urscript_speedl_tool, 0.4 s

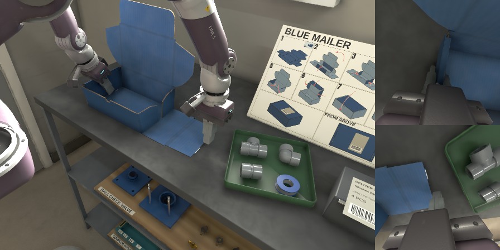R 76 462 536, 0 100 -1, 81 -1 -58, 0. L -263 476 799, 24 91 34, 82 0 -57, 13. Base. Camera 505, 2 62 79, 100 -4 0

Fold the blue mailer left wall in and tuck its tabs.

speedl(in_tool([0.000, 0.000, 0.000, 0.00, 0.00, 0.00]), a=5) # right
rq_move(254) # right
speedl(in_tool([-0.003, 0.000, 0.003, 0.00, 0.00, 0.00]), a=5) # left
rq_move(255) # left
set_base([0.000, 0.000, 0.000])
